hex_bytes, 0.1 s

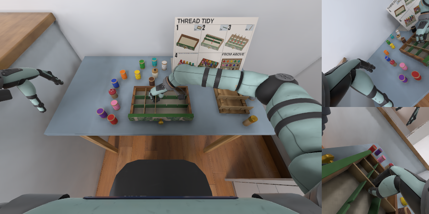R -26 494 335, -10 99 1, -99 -10 -4, 0, tips 13 33 104, 17 44 106, 3 44 105. L -321 273 206, 0 100 0, 0 0 -100, 81, tips 13 10 103, 18 -89 104, 3 -89 105. Base. Head 0 52. Camera 531, 0 86 51, 100 0 0

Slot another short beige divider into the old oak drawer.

7FF802813800800800FFF800800800800800800800800800800800800800800800000800800800800800800800800800800800800800800
